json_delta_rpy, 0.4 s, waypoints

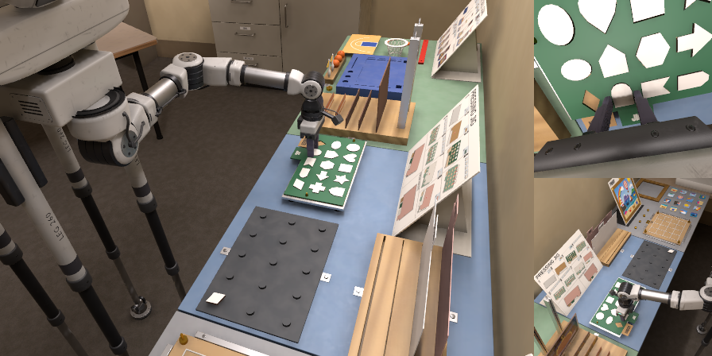R 589 452 39, 0 0 -100, 0 -100 0, 38. Base. Camera 896 -564 786, -33 70 -63, 93 37 -8

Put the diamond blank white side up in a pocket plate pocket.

{"arm": {"position": {"x": 0.0, "y": -2.3, "z": 10.9}, "grip": 0.34}, "base": {"forward": -0.1, "left": 0.0, "turn_left": 0.0}}
